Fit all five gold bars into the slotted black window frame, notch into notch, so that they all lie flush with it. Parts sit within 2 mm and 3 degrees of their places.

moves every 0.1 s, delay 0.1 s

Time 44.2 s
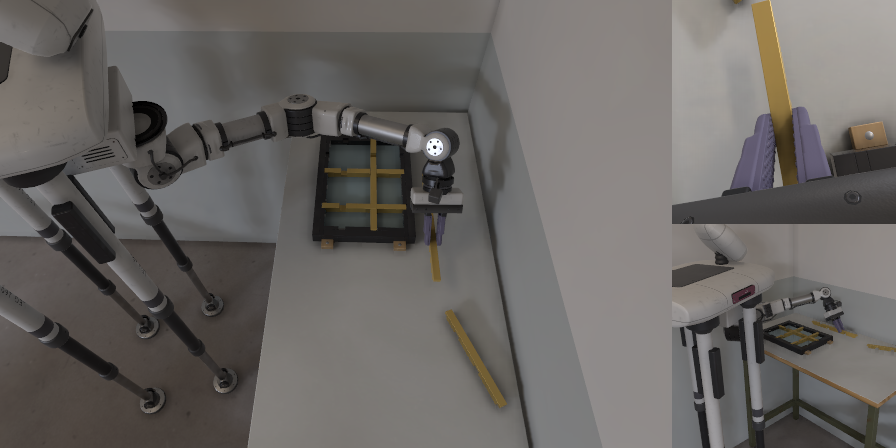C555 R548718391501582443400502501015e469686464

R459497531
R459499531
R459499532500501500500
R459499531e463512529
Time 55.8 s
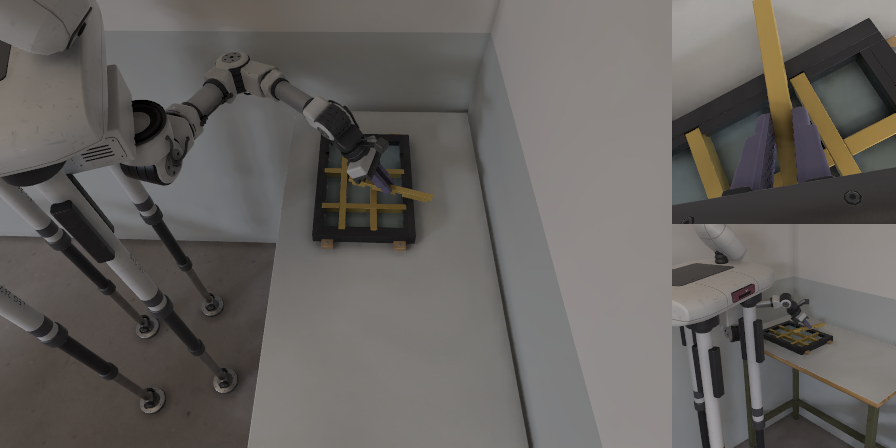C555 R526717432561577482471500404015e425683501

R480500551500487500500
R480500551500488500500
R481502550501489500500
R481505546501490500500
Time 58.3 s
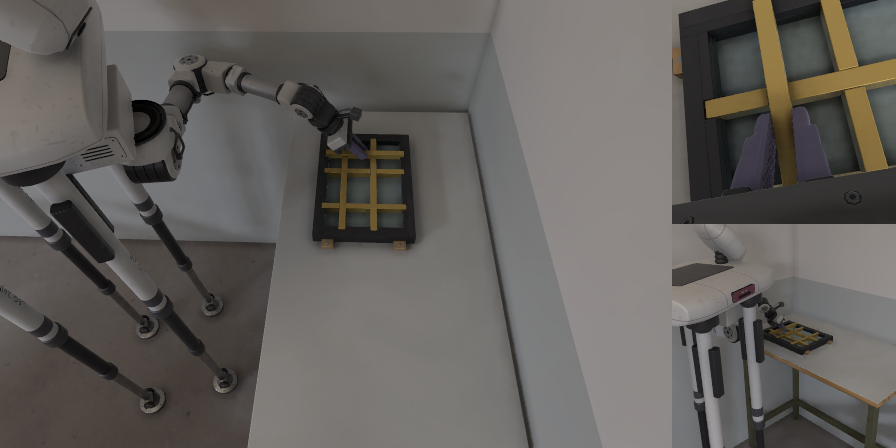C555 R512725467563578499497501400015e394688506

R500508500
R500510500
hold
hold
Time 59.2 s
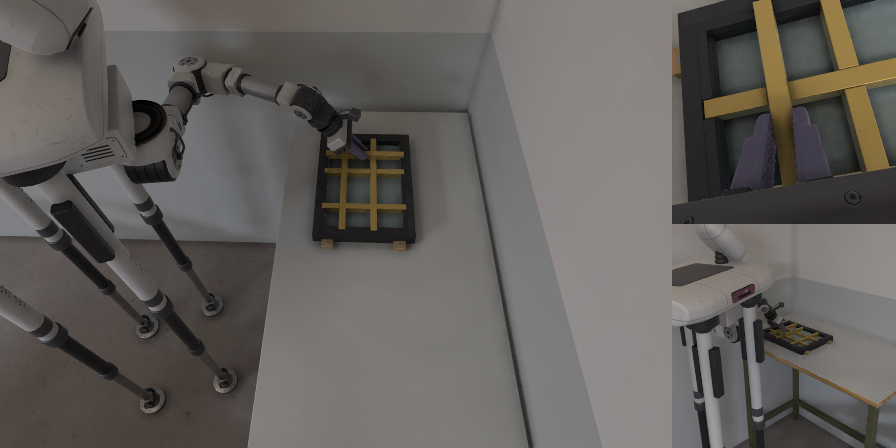C555 R512725467564577498497501400015e393689506

R499506499
R499507499
R500505499
hold
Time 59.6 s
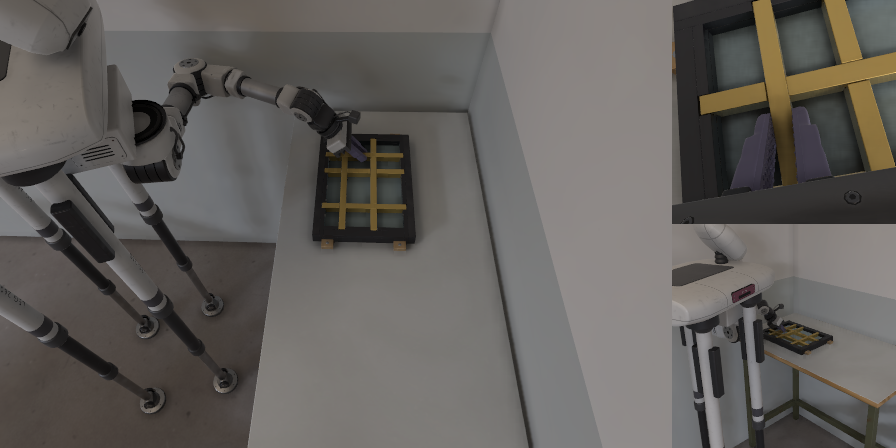C555 R512727467564577498497501400015e392691506

hold
R500501499500500500513
hold
hold
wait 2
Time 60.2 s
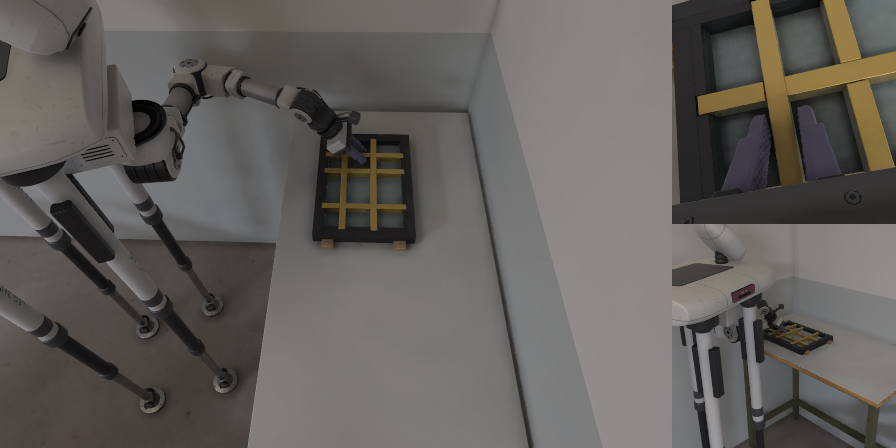C555 R512728467564577498497501400028e393691506

R500499501
hold
hold
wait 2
R500488500
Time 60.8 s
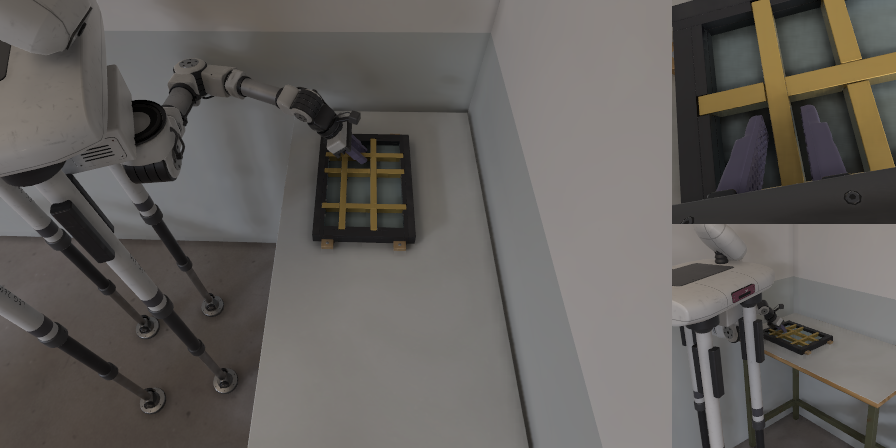C555 R512727467564577498497501400028e393691506

R499475499
R491462496
R482456493499500500540
R474456490499500500540
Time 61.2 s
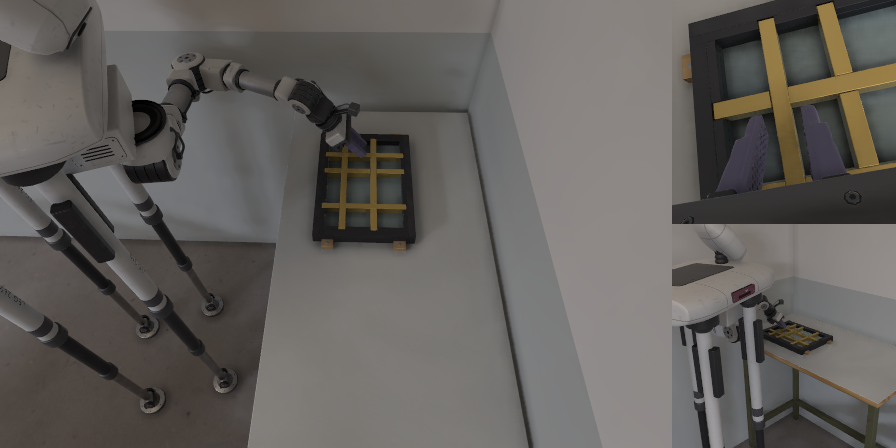C555 R510718466564577499497501400028e392686507

R470462487500500500540
R472472488500500500540
R478481491500500500540
R488490495500500501540
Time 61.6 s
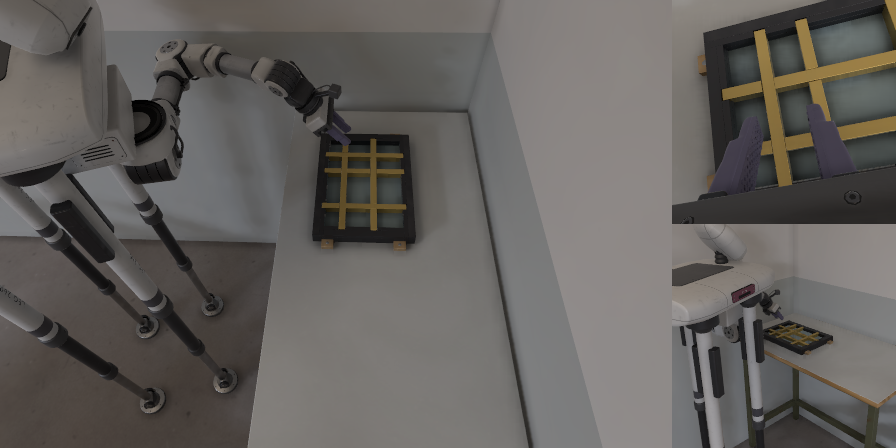C555 R499702461564577498497500400044e385677507

R496497498500500501532
hold
hold
hold
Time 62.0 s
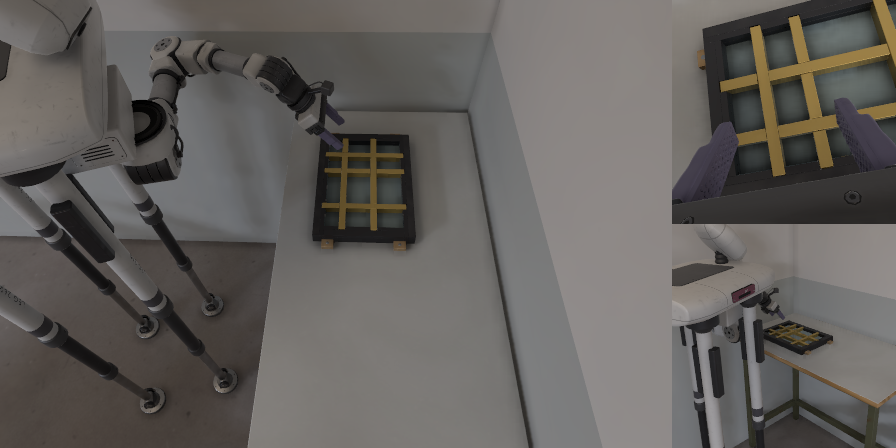C555 R496700460564577498497501400085e383676507

hold
hold
hold
hold
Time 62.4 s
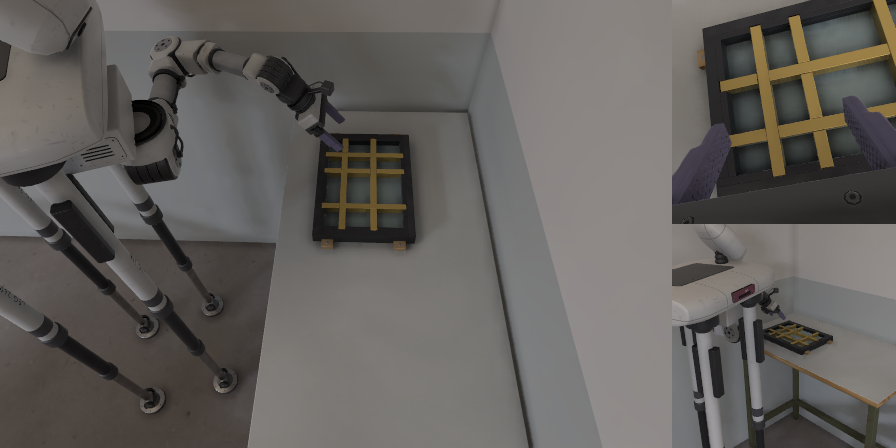C555 R496700460564577498497501400090e383676507

hold
hold
hold
hold
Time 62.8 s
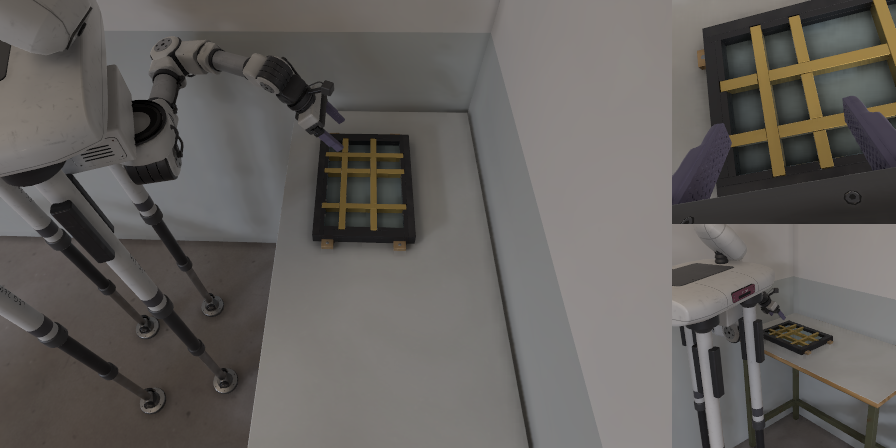C555 R496700460564577498497501400090e383676507

done
